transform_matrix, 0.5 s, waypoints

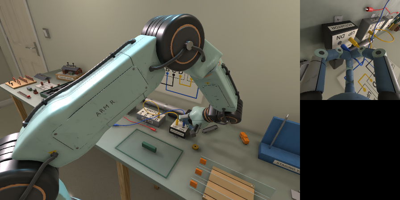R 551 -113 940, 31 69 -66, 25 61 75, 1, tips 0 -6 130, 8 4 133, -9 4 133. Base. Camera -55 -287 1391, 74 45 -49, 53 -85 2
matrix: -0.918 0.248 0.310 0.551 0.397 0.608 0.688 -0.113 -0.018 0.754 -0.656 0.940; gripper: 0.001; thumb: 0.000 -0.006 0.130; index: 0.008 0.004 0.133; middle: -0.009 0.004 0.133
base: 0.000 0.000 0.000

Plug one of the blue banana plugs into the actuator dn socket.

matrix: -0.918 0.248 0.310 0.550 0.397 0.608 0.688 -0.114 -0.018 0.754 -0.656 0.937; gripper: 0.000; thumb: 0.000 0.003 0.123; index: -0.010 -0.005 0.117; middle: 0.009 -0.005 0.117
